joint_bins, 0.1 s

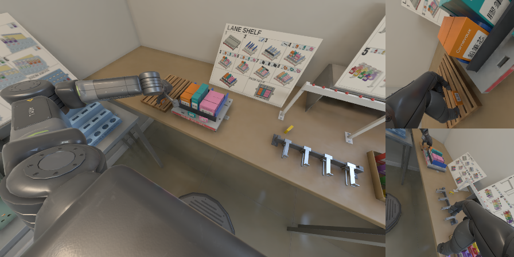R joints 94 107 -69 120 119 -76 -29, 294 -402 209, 0 1 -100, 71 70 1, 79, tips 15 0 124, 24 94 126, 6 94 125, -10 40 66, -21 39 60. L joints 66 78 -73 121 35 -75 41, 444 430 51, 0 48 -88, -100 1 0, 31, tips 15 -15 125, 15 -79 126, 6 -43 74, -10 -40 66, -22 -39 59. Torso joints 270. Base. Head 29 52. Camera 84 36 499, 49 30 -82, 49 -87 -3

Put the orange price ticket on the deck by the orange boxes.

128 128 128 128 128 128 128 210 128 128 128 128 128 128 128 128 128 128 128 128 128 128 128 127 128 128 128 127 129 128 64 128 126 128 128 130 128 128 128 128 128 128 128 128 128 128 128 128 128 128 128 128
